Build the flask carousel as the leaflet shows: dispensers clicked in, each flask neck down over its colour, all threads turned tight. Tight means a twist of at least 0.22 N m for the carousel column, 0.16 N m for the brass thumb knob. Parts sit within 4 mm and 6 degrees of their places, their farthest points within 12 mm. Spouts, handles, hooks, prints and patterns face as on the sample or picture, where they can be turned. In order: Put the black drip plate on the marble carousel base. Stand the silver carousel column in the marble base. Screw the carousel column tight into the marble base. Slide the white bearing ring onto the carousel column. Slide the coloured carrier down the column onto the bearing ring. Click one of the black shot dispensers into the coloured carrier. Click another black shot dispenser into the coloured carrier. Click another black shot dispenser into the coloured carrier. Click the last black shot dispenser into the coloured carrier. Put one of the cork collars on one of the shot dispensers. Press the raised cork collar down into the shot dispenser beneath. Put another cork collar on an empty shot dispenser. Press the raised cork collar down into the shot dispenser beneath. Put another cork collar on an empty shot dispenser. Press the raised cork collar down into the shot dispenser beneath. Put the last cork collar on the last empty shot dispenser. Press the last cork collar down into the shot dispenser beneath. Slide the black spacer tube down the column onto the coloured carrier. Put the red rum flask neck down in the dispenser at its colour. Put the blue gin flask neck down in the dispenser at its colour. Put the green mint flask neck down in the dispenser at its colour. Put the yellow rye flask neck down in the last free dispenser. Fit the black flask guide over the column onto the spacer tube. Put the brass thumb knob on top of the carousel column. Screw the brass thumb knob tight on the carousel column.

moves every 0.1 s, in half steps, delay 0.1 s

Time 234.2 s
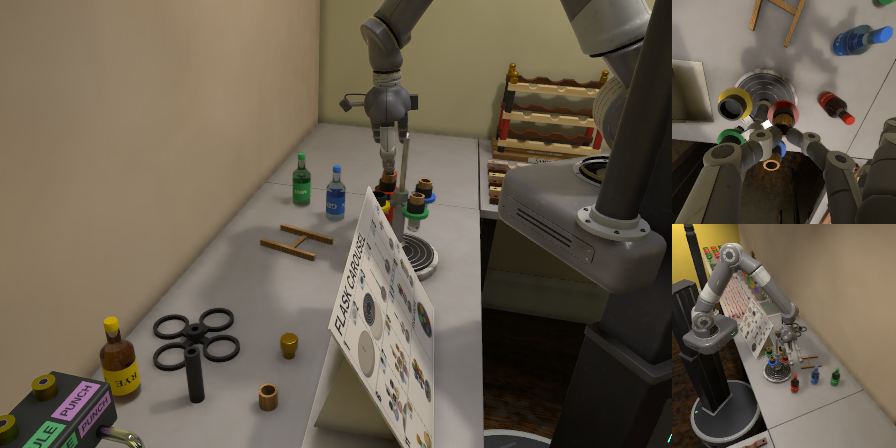C528 R533609531511599501512497599004t500485675i530625657m500513678r470622659e568474470

R500514500
R502518501
R502520501m500500501
R500522500t500502499i500499501m500496499r500502498
R499522502t500506498i500496503m500490496r500498501
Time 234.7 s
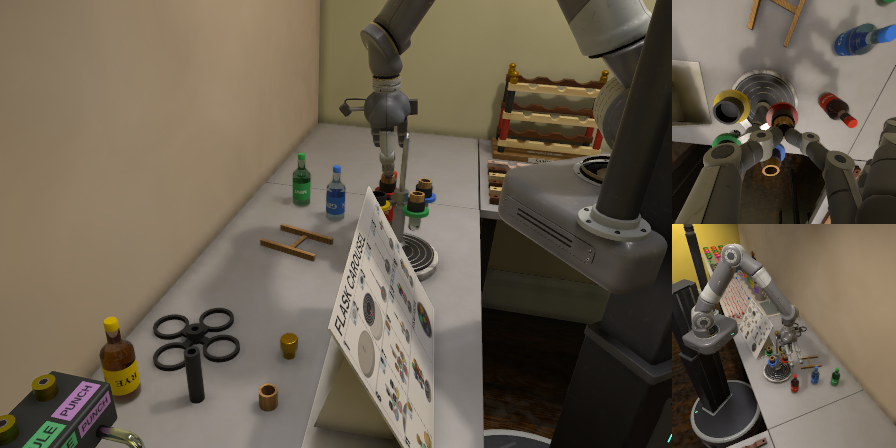C528 R533611531511599502512497599001t500486675i530625657m500511677r470622659e567475471

R499522502t500511496i500492507m500483492r500494505
R500520504t500509497i500493506m500486493r500492506
Ri500492506r500494505
R500510506i500492506m500488494r500496503
R500500506t500508498i500492506m500487494r500498501
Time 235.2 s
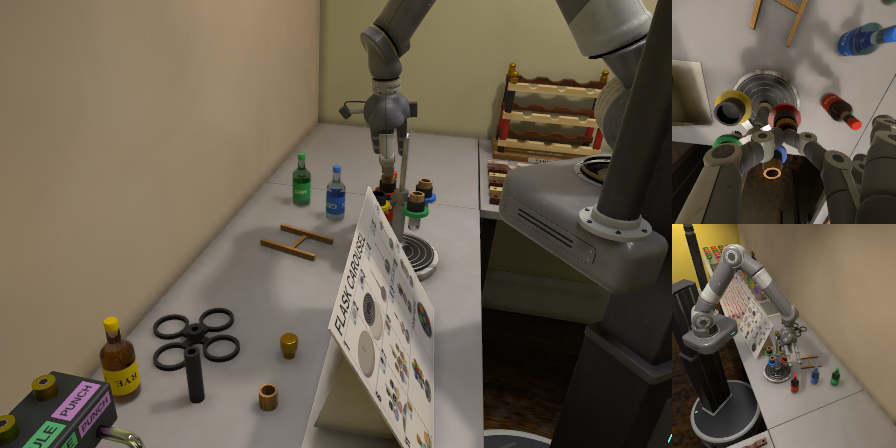C528 R533612530511599500512498599000t500489673i530615665m500507675r470610669e566476471

R500492504t500509497i500492505m500486493
R501486503t500509497i500494504m500488494r500499501
R502488501t500497502i500512491m500506503r500512491
Rt500495502m500506503r500512491
hold
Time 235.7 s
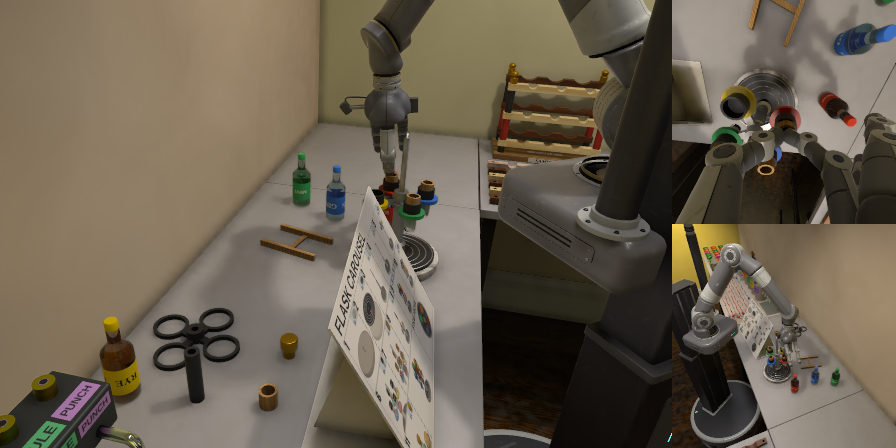C528 R534610531511599501512497599000t500488674i530614666m500510677r470614666e567474470

Ri500506494r500508493
R500498500t500495501i500505495m500505500
R500486500t500487501i500505496m500513500
R498474499t500480501i500503497m500520500
R496462498t500481500i500505496m500518500
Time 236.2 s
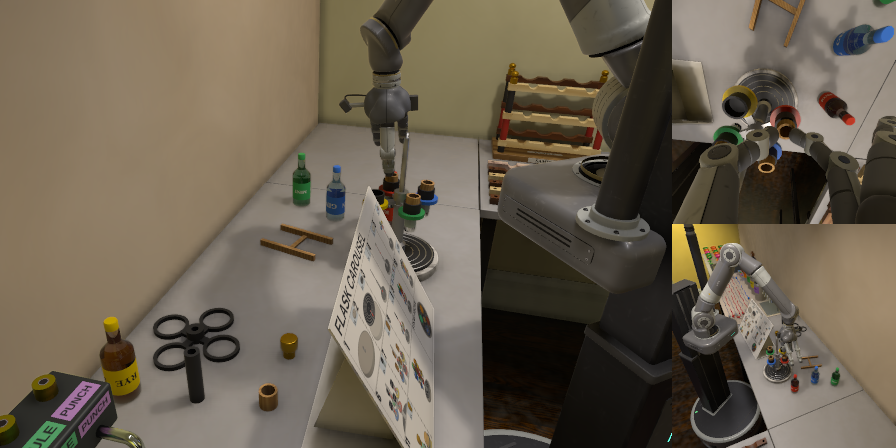C528 R533607531511599502512497599025t500475676i530622659m500524678r470624657e569473469

R490458492m500512500
R472468473
R454480450
R438492425
R430500408
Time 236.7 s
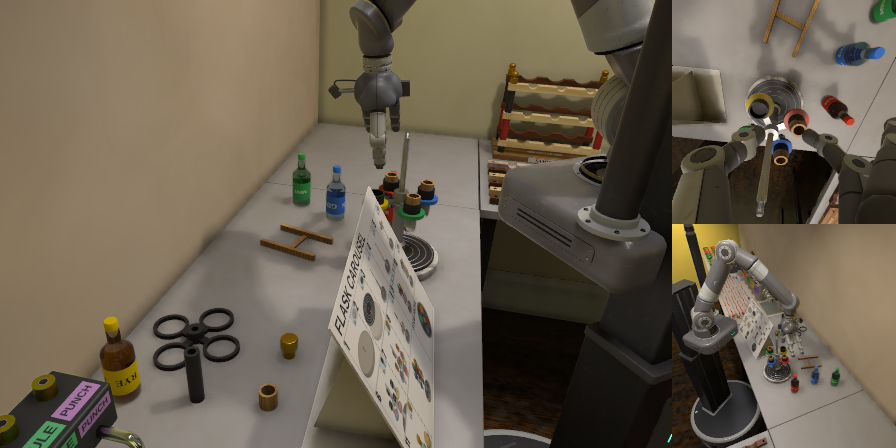C528 R524600520511599502512497599050t500462676i530625657m500535678r470625657e571471463

R429510399
R433516396
R435522395499498502500
R438526394500494500500e472516454
R444530395501488498500e468520452
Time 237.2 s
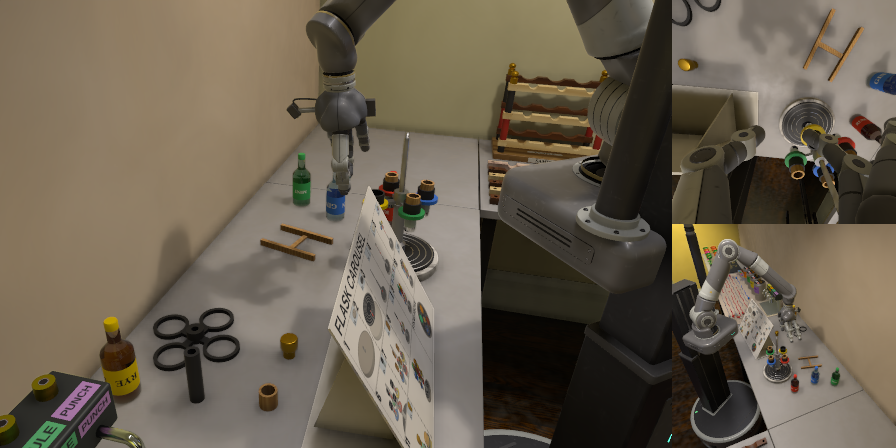C528 R505604491511599502510497599050t500462676i530625657m500535678r470624657e564474451

R448532392501482498500e469522455
R452536391501480498500
R454538392501478498500
R457542391499478497500
R459544390499478497500
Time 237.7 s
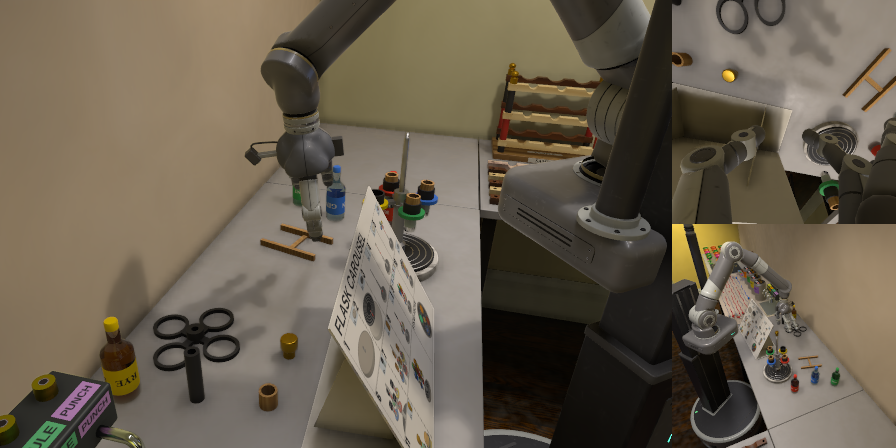C528 R491615461514599506491496599050t500462676i530625657m500535678r470624657e555482438

R463546391502478496500
R465548390502478496500
R468552389499478497500
R471554393499480497500
R475556394499480497500
